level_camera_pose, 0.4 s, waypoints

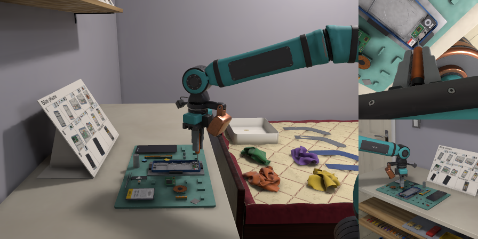R 58 380 959, 0 100 0, 56 0 83, 15. Base. Camera 1274, 0 29 96, 100 1 0
R514595490500600500556500583015 B500500500

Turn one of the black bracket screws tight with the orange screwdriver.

R515596490500600500554500584000
